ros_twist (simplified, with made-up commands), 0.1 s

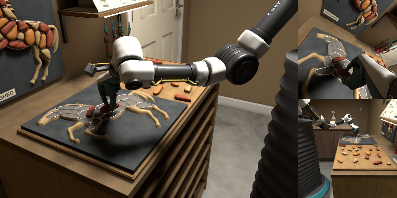R 548 -388 75, 0 -1 -100, 28 -96 1, 11, tips 16 28 124, 15 64 125, 7 45 63, -10 43 56, -22 42 51. Base. Camera 684 309 471, -32 -82 -47, -93 37 -1

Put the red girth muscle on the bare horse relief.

twist: {linear: {x: 0.002, y: 0.001, z: -0.052}, angular: {x: 0.00, y: 0.00, z: 0.00}}
gripper: {position: 0.000}
thumb: {thumb_x: 0.000, thumb_y: 0.000, thumb_z: 0.000}
index: {index_x: 0.000, index_y: 0.000, index_z: 0.000}
middle: {middle_x: 0.000, middle_y: 0.000, middle_z: 0.000}
ring: {ring_x: 0.000, ring_y: 0.000, ring_z: 0.000}
little: {little_x: 0.000, little_y: 0.000, little_z: 0.000}
cmd_vel: {linear: {x: 0.000, y: 0.000}, angular: {z: 0.00}}
